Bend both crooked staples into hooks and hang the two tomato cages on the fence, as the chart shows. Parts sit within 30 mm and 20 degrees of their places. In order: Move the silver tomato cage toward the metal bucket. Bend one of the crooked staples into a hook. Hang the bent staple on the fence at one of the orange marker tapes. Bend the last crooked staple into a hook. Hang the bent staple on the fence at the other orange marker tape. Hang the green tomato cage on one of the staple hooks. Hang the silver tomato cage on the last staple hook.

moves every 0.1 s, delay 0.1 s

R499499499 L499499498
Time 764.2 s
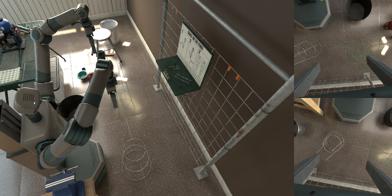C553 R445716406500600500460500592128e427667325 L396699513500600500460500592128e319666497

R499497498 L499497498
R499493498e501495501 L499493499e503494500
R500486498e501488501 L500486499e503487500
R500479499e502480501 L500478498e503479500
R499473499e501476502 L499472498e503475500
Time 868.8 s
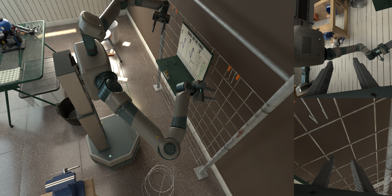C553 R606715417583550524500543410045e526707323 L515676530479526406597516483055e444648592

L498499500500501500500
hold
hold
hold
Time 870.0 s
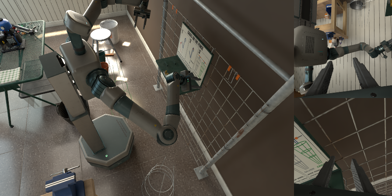C553 R587720451577552537508549413045e524708342 L476676547493525404599516497055e404648595

B443524576
B442525578
B441524578
B443524576
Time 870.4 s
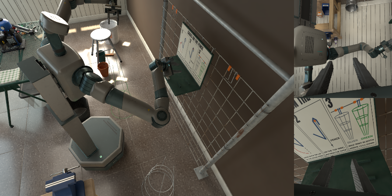C553 R558720484568552551525549416045e517708368 L431676557512525404597516516055e344648589

B447523571
B453521563
B460518554
B467514545
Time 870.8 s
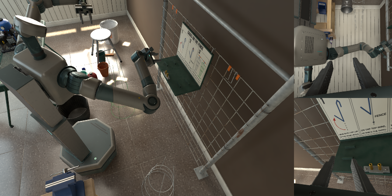C553 R516720515555552565543549424045e505708391 L376676558534525409591516538055e290648571

B476511534
B485507521
hold
hold
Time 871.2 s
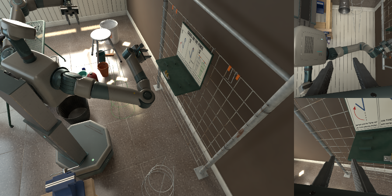C553 R500720524550552569550549428045e497709402 L356676554541525413587516546055e265649558

hold
hold
hold
hold
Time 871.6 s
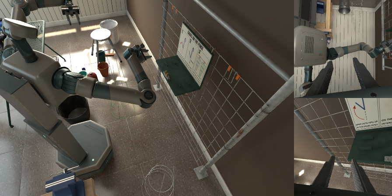C553 R501721525549552570550549428045e497709402 L357676555541525412587516546055e265648557

hold
hold
hold
hold
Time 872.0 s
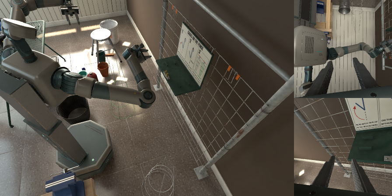C553 R501720525549552570550549428045e497708401 L357676554541525412587516546055e265648557

hold
hold
R499500499 L499500499
R499503499e500506503 L499503499e504506501
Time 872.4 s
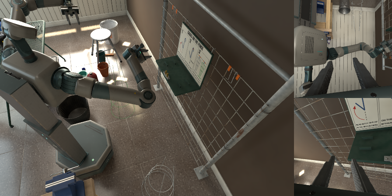C553 R501720524549552570550549428045e497708401 L357676554541525412588516546055e265648557

R499508500e500510503 L499508499e504510501
R499512499e500515503 L499513499e503516501
R499517500e500520503 L499517499e503520501
R499522499e500525502 L499522499e503525501
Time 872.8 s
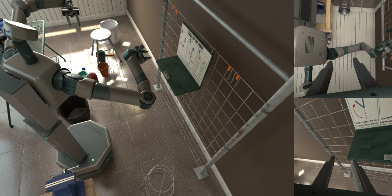C553 R501724525549552570550549428045e497711401 L357679554541525412587516546055e265651557

R499526499e499529502 L499527499e503529501
R499530499e499530501 L499531499e503531502
R499531499e499530501 L499532499e503531502
R499530499e499529501 L498530499e503530502
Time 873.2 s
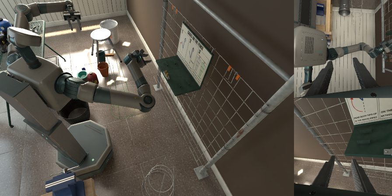C553 R500733524549552570550549428045e497719401 L357689554541525412587516546055e265659558

R499526499e500528502 L498526499e503528501
R499526499e500528502 L499526499e503529501
R499526499e500529503 L499526499e504529501
R500527499e500529502 L499527499e504530501
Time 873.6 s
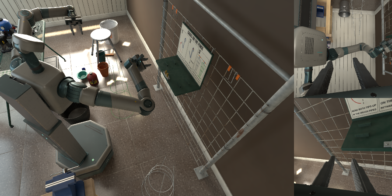C553 R500743524549552570550549428045e497729401 L357699554541525412587516546055e265669558

R500527500e500530503 L499527499e503530501
R499527500e500530503 L499528499e503530501
R499527499e500530502 L499528499e503530501
R499527499e500530502 L499529499e503530501
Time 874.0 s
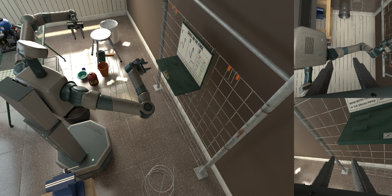C553 R501753525549552570550549428045e497739401 L357708554541525412587516546055e265679558

R499526499e500530502 L499527499e503530501
R499527499e500530503 L499527499e503530501
R499527499e500530502 L499527499e503530501
R499528499e500530502 L499528499e503530501
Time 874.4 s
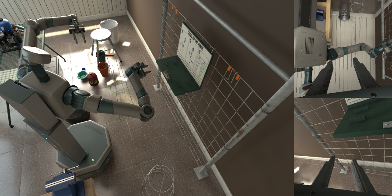C553 R501763524549552570550549428045e497748401 L357718554541525412587516546055e265689558

R499527500e500530502 L499528499e503530501
R499527500e500530502 L499527499e503530501
R499526500e500530502 L499527499e503530501
R499528499e500530502 L499528500e503530501
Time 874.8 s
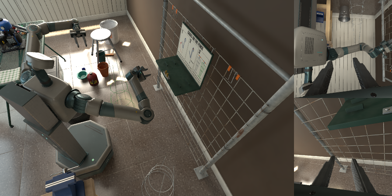C553 R500772525549552570550549428045e497758401 L357728554541525412587516546055e265698558

R499528499e500530502 L499529500e503530501
R499528499e500530502 L499528499e503530501
R500527499e500530502 L499527499e502530501
R500527499e500530502 L499527499e502530501
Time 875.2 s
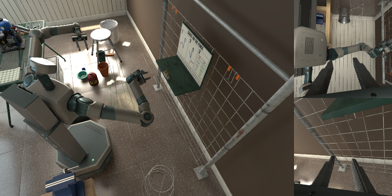C553 R500782524549552570550549428045e497768401 L357738554541525412587516546055e265708558

R500527499e500530502 L499527499e502530501
R499527500e500530502 L499528499e503530501
R499525500e500529503 L499526499e503529501
R499522500e500527503 L499523499e503527500
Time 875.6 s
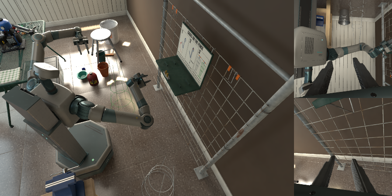C553 R501791524549552570550549428045e497778401 L357746554541525412587516546055e265718558

R499517499e500523503 L499518499e503523500
R499512499e500517502 L499513499e503517500
R499507499e500511502 L499507499e503511501
hold
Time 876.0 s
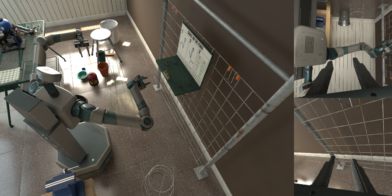C553 R501797524549552570550549428045e497786402 L357753554541525412587516546055e265726557

hold
hold
R493513503502503505500
R486528508505506511500
R476549514508510520500
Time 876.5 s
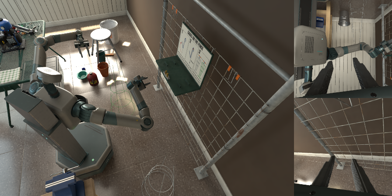C553 R500799525549552570549550428045e497787402 L357754554541525412588516546055e265727557

R469564518510513526500
R464574520511516530500
R461578521511517531500
R461578521510518531500
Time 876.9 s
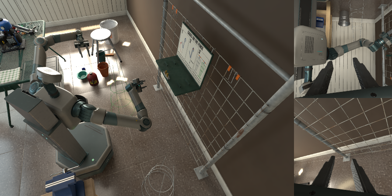C553 R491819530543558569522567429045e493801408 L357754554541525412587516546055e265727557

R461578521510519531500
R461578521509520531500
R461578521508520531500
R462578521507521531500
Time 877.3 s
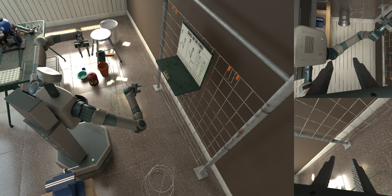C553 R478846538535565567480575437045e481821414 L357754554541525412587516546055e265727557

R462577521506521530500
R461578521505522530500e442551518
R461577521505522530500
R461578521504523529500
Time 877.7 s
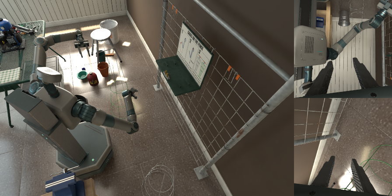C553 R466869544527572564444566450045e464840420 L357754554541525412587516546055e265727557

R462577521503523529500
R465575522503523527500
R470571523503521526500
R479564526504516522500
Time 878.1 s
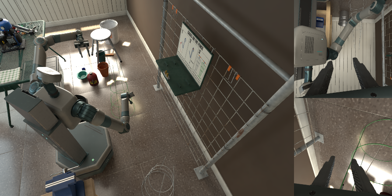C553 R453896551518577561414542471045e443852427 L357754554541525412587516546055e265727557

R490555529506511518500
R498542528506507512500
R502529522506505509500
R503515514
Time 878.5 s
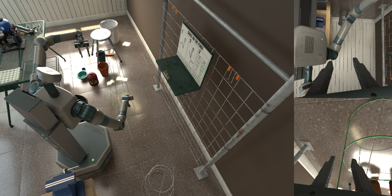C553 R446920561508578562402517491045e432855436 L357754554541525412587516546055e265727557

hold
hold
hold
hold
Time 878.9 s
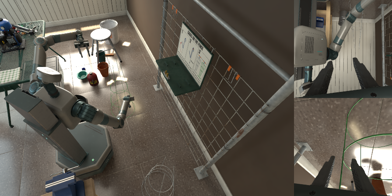C553 R447924565506576565401513494045e431855439 L357754554541525412588516546055e265727557

hold
hold
R501499501
hold
R501499501
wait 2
R500504504
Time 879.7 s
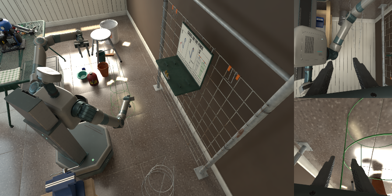C553 R447924565506576565401513494045e431854439 L357754554541525412587516546055e265727557

R500509508
R499516515500499500500
R500521519
R501524521500499500500
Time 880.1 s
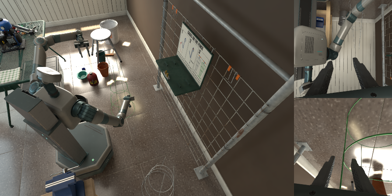C553 R447927568506576565401513493045e430853443 L357754554541525412587516546055e265727557

R501523520
R502523519
R501521519
R501518516500500500500
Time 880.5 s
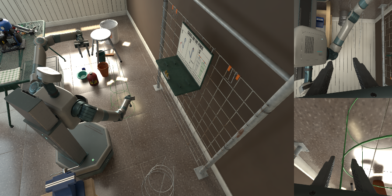C553 R447935574505576565401513492045e428848456 L357754554541525412588516546055e265727557

R502512511
R502506505
hold
hold
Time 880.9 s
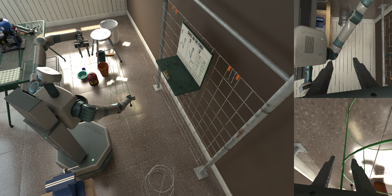C553 R448941580505576565401513492045e424839471 L357754554541525412588516546055e265727557

hold
hold
R499498499500500500460
R500498499500500500460
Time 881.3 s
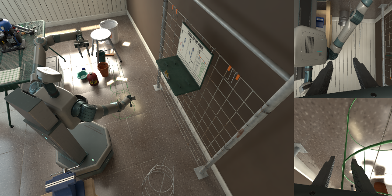C553 R448942580505576565401513492045e424838472 L357754554541525412588516546055e265726557

R500497499500500500461
hold
hold
R501492500
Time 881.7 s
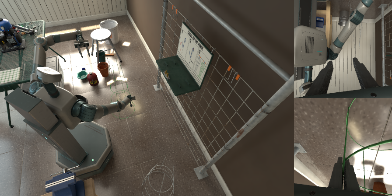C553 R448942580504576565401512492005e424838473 L356754554541525412588516546055e265727557

R500485500
R500475499
R500466499
R498459499
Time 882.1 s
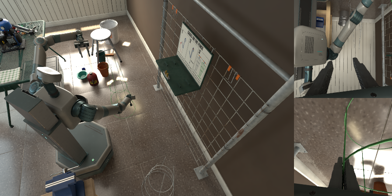C553 R448939580505577564401513492005e426841468 L357754554541525412588516546055e265727557

R498457498e517511472
R498461498e516506480
R499469499e512502488
R499481499e507500494
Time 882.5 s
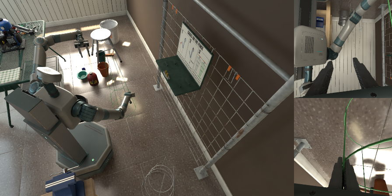C553 R448926580507577564401515492005e431846457 L357754554541525412588516546055e265727557

Re503499499
hold
hold
hold
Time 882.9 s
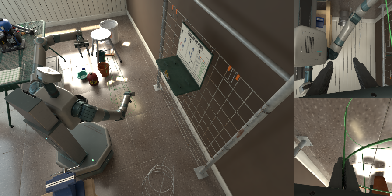C553 R448922580506576565401515492005e432846455 L357754554541525412588516546055e265726557

R499497499500500503500
hold
R499496497500501503500
R500494494499501502500
R500491489497501500500
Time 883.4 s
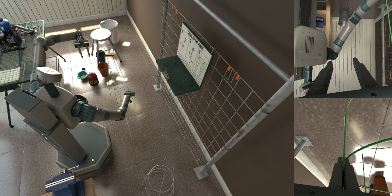C553 R448921580506576565401514493005e433846455 L357754554541525412588516546055e265726557

R501487484496501498500
R501484480495502497500
R502482476495503496500
R503478472494503495500
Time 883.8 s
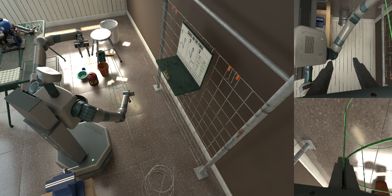C553 R449918574512580559402519494005e433848452 L357754554541525412588516546055e265726557

R504475467493503493500
R505471462492504491500
R506467458491504489500
R507464452489505487500
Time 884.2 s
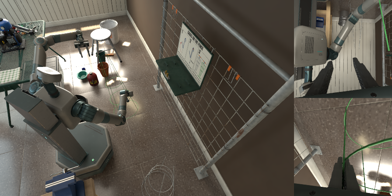C553 R450910563524583551405531496005e435851445 L357754554541525412588516546055e265726557

R509459447488506486500
R510455442487506484500
R513450438486507482500
R514447435485507480500
